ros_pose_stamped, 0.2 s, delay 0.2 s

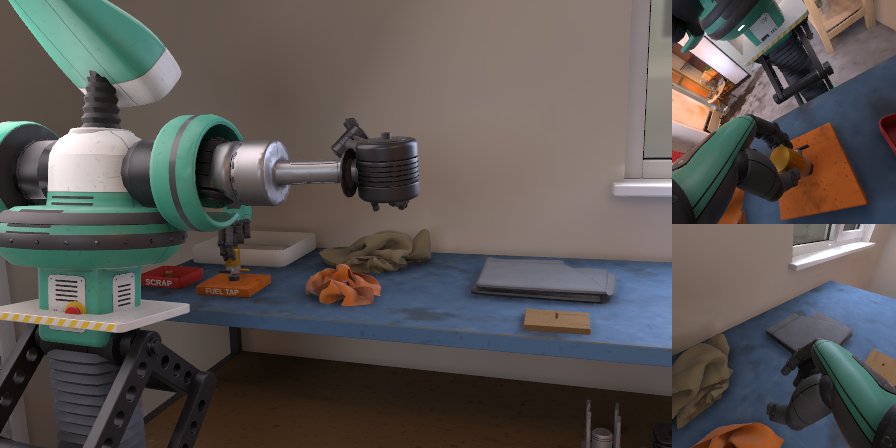R 519 -383 210, 51 28 -82, 49 -87 0, 26, tips 15 18 124, 15 75 125, 6 43 74, -10 40 66, -21 39 60. L 472 6 92, 0 -3 -100, 97 24 -1, 27, tips 20 -29 123, 25 -70 126, 6 -72 126, -10 -43 56, -22 -42 51. Base. Camera -859 -788 429, 92 36 -18, 36 -93 -4
right_pose: {position: {x: 0.5192, y: -0.3833, z: 0.2103}, orientation: {x: -0.922, y: -0.239, z: -0.294, w: 0.075}}
right_gripper: {position: 0.0262}
right_thumb: {thumb_x: 0.0151, thumb_y: 0.0181, thumb_z: 0.1245}
right_index: {index_x: 0.0148, index_y: 0.0754, index_z: 0.1255}
right_middle: {middle_x: 0.0060, middle_y: 0.0433, middle_z: 0.0743}
right_ring: {ring_x: -0.0097, ring_y: 0.0399, ring_z: 0.0659}
right_little: {little_x: -0.0210, little_y: 0.0388, little_z: 0.0598}
left_pose: {position: {x: 0.4720, y: 0.0057, z: 0.0920}, orientation: {x: 0.615, y: 0.789, z: -0.013, w: 0.011}}
left_gripper: {position: 0.0265}
left_thumb: {thumb_x: 0.0197, thumb_y: -0.0295, thumb_z: 0.1235}
left_index: {index_x: 0.0255, index_y: -0.0702, index_z: 0.1256}
left_middle: {middle_x: 0.0062, middle_y: -0.0718, middle_z: 0.1258}
left_ring: {ring_x: -0.0102, ring_y: -0.0427, ring_z: 0.0563}
left_little: {little_x: -0.0219, little_y: -0.0420, little_z: 0.0512}
base: {forward: 0.0000, left: 0.0000, turn_left: 0.000}

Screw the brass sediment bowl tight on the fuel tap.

right_pose: {position: {x: 0.5203, y: -0.3833, z: 0.2098}, orientation: {x: -0.923, y: -0.239, z: -0.294, w: 0.075}}
right_gripper: {position: 0.0260}
right_thumb: {thumb_x: 0.0151, thumb_y: 0.0182, thumb_z: 0.1245}
right_index: {index_x: 0.0147, index_y: 0.0750, index_z: 0.1254}
right_middle: {middle_x: 0.0060, middle_y: 0.0434, middle_z: 0.0746}
right_ring: {ring_x: -0.0097, ring_y: 0.0399, ring_z: 0.0661}
right_little: {little_x: -0.0207, little_y: 0.0387, little_z: 0.0597}
left_pose: {position: {x: 0.4756, y: 0.0064, z: 0.0928}, orientation: {x: 0.650, y: 0.760, z: -0.010, w: 0.010}}
left_gripper: {position: 0.0114}
left_thumb: {thumb_x: 0.0172, thumb_y: -0.0528, thumb_z: 0.1145}
left_index: {index_x: 0.0220, index_y: -0.0514, index_z: 0.1201}
left_middle: {middle_x: 0.0060, middle_y: -0.0536, middle_z: 0.1193}
left_ring: {ring_x: -0.0103, ring_y: -0.0430, ring_z: 0.0561}
left_little: {little_x: -0.0214, little_y: -0.0416, little_z: 0.0512}
base: {forward: -0.0001, left: 0.0000, turn_left: 0.000}
